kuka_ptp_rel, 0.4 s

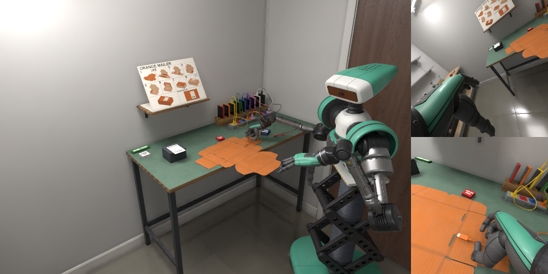R joints -5 40 27 103 35 -64 47, 472 -519 878, 31 27 -91, 66 -76 0, 13, tips 17 27 106, 17 67 108, 6 43 75, -10 40 66, -22 40 59. L joints 7 48 45 132 85 -96 -6, 369 341 1129, 24 -13 -96, -84 46 -27, 96, tips 15 12 123, 21 -106 124, 4 -106 125, -13 -107 122, -28 -104 102. Torso joints 273. Base. Camera 646 1338 1763, 7 -91 -42, -100 -5 -4

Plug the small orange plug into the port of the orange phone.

R: PTP_REL {A1 3.63, A2 -1.14, A3 -5.75, A4 -1.79, A5 -3.61, A6 1.27, A7 2.02}
L: PTP_REL {A1 -0.02, A2 -0.05, A3 0.15, A4 0.17, A5 0.06, A6 -0.10, A7 0.08}
